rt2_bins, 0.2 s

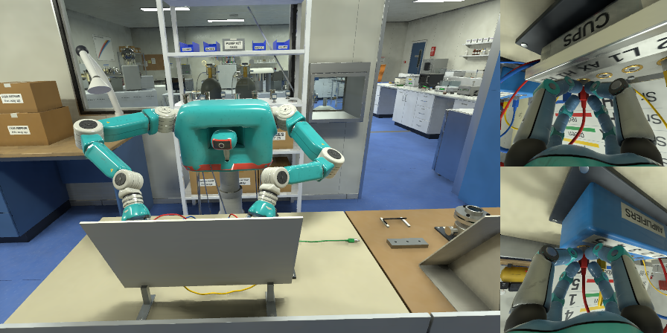R 592 -232 81, 62 30 -72, 10 89 45, 14, tips 0 -11 120, 12 0 121, 0 17 121, -16 0 121. L 597 95 82, 56 -38 -74, 1 89 -45, 14, tips 0 11 120, 12 0 121, 0 -17 121, -16 0 121. Base. Camera 1263 80 582, -93 2 -36, 3 100 -2

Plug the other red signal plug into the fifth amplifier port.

0 120 124 139 123 127 130 169 128 125 129 129 128 128 128 131 129 125 128 129 121 132 140 131 126 127 170 128 130 129 129 128 129 128 126 129 126 128 129 128 128 128
